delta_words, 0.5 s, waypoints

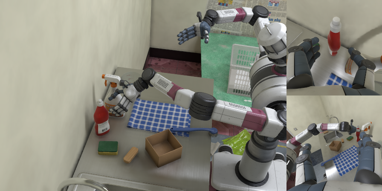R 275 931 1489, -50 7 -86, -83 24 50, 126, tips 0 -75 145, 23 74 147, 0 74 147, -23 74 147. L -125 1136 1214, -78 59 -20, -25 0 97, 79, tips 0 49 145, 23 -48 147, 0 -48 147, -23 -48 147. Camera 1317, 1 66 75, 100 -2 0

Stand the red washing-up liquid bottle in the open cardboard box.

L left 38 down 28 near 10 close 11t500494500i500508500m500508500r500508500
